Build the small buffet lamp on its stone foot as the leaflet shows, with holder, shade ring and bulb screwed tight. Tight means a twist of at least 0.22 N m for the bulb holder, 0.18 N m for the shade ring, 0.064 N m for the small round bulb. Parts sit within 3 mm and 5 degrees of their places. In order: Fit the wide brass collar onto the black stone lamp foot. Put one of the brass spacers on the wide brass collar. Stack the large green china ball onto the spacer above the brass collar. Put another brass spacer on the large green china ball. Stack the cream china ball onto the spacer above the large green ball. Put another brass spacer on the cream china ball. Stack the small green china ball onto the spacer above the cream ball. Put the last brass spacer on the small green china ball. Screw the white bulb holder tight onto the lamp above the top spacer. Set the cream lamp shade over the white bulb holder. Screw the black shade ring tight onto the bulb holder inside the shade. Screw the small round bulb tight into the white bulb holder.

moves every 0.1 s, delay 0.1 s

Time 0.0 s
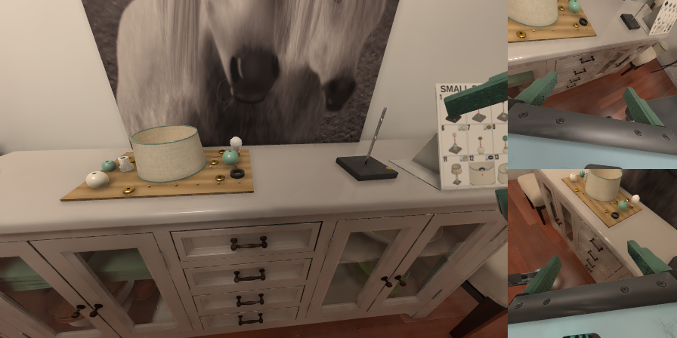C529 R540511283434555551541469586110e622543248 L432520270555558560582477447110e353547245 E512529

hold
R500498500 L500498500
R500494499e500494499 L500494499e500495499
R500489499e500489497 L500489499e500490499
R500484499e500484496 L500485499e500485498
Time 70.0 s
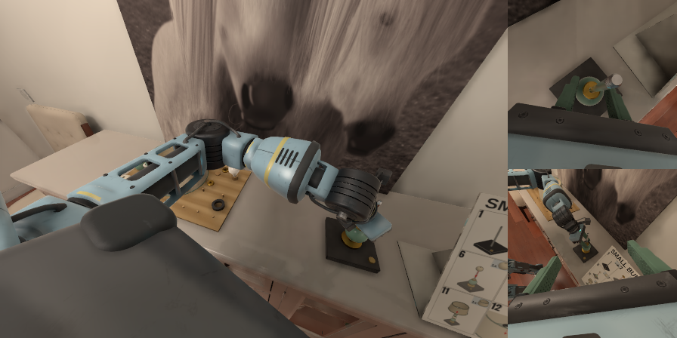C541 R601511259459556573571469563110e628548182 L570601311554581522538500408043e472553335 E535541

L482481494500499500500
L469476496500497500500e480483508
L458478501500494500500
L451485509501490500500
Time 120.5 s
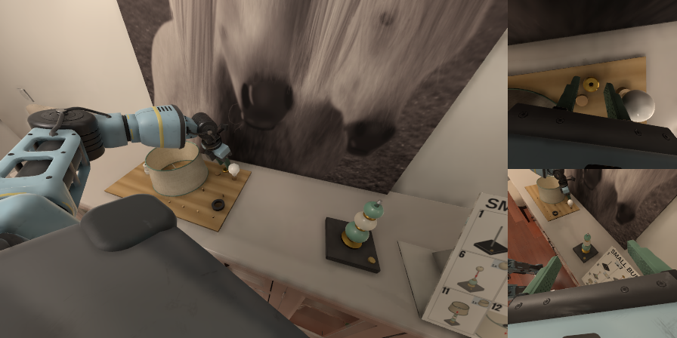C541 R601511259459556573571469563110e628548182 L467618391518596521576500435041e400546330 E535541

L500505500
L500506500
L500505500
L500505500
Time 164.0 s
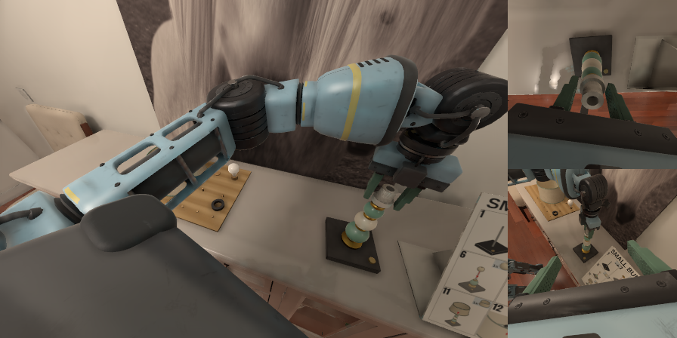C541 R601510259459556573571469563110e628547182 L568576310500600500588500453046e492530322 E535541

L500500500499449500500
L500500500499449500500
L500500500500448500500
L500500500500452500500
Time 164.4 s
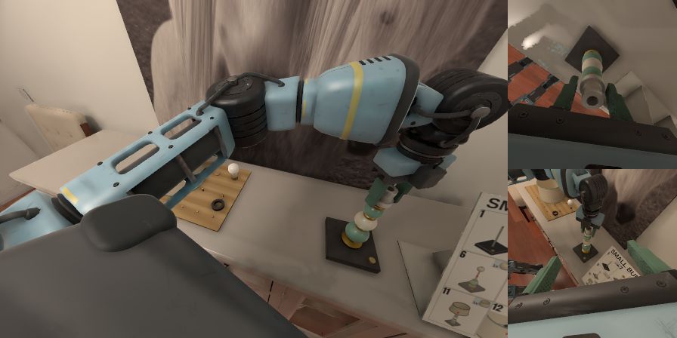C541 R601510259459556573571469563110e628547182 L568576310500600500596500527046e492529322 E535541

L500500500500470500500
L500500500500489500500
hold
L500500500
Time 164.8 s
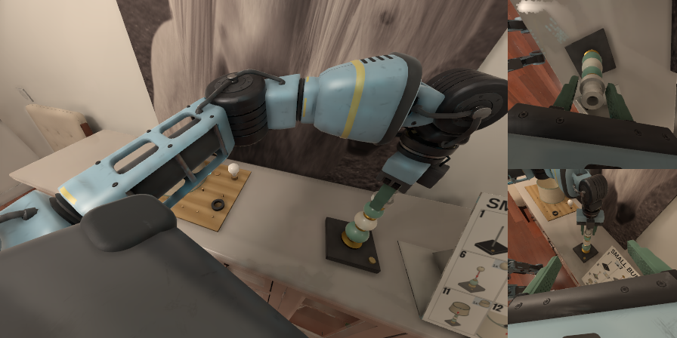C541 R601510259459556573571469563110e628547182 L568576310500600500580500560046e492528322 E535541

L500500500500500500485
hold
L500500500500504500500
L500500500500522500500
L500500500500540500500
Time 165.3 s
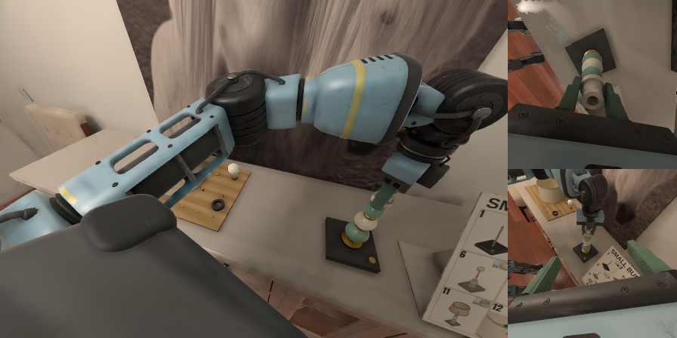C541 R601510259459556573571469563110e628547182 L568576310500600500581500558037e492528322 E535541

L500500500500549500492
L500500500500551500500
L500500500500552500500
L501500500501552500500
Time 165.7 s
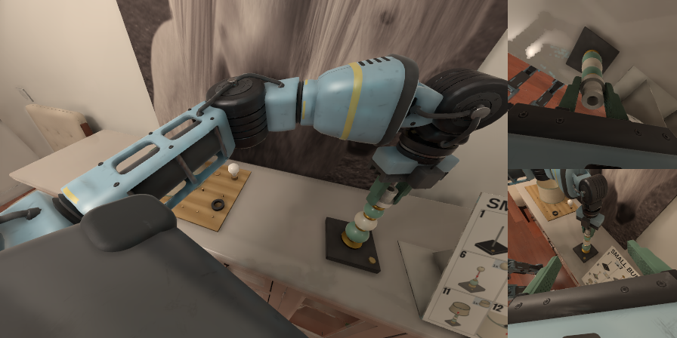C541 R601510259459556573571469563110e628547182 L568576310500600500600500495037e492529322 E535541

L501500500501551500500
L501500500501551500500
L501500500501552500500
L501500500501552500500
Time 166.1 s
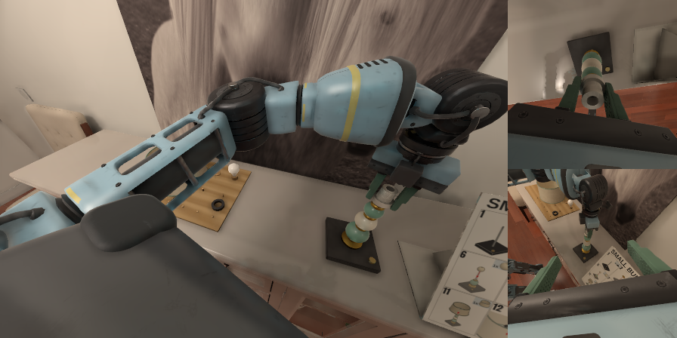C541 R601510259460556573571469563110e628547182 L568576310500600500568500427037e492531322 E535541

L501500500501551500500
L501500500501551500500
L501500500501552500500
L501500500501552500500
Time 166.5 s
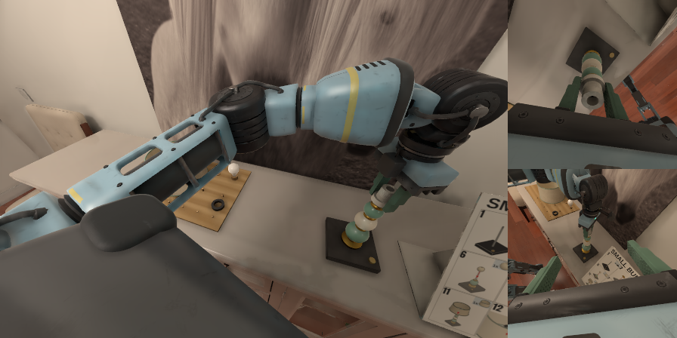C541 R601510259459556573571469563110e628547182 L568576310500600499498499400037e493532323 E535541

L501500500501551500500
L501500500501552500500
L501500500501552499500
L501500500501552499500
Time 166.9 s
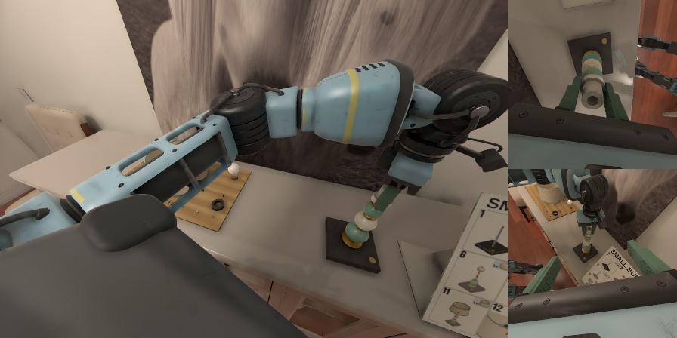C541 R601510259459556573571469563110e628547182 L568576310499600499429499430037e493533322 E535541

L501500500501551499500
L501500500501551499500
L501500500501551499500
L501500500501552499500
